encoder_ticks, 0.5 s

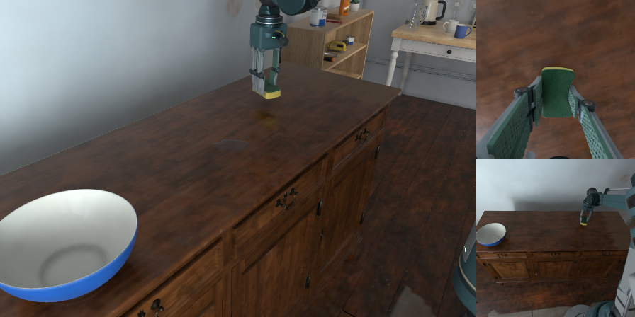R joints 1 28 119 -1 89 23, 889 -25 1025, 1 -1 -100, -41 -91 1, 47. Torso joints 124. Camera 227 1110 1503, 48 -71 -52, -82 -57 1
2065,2367,3404,2041,3066,2308,47,124

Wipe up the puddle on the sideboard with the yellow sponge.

1981,2328,3427,2048,3072,2391,46,124
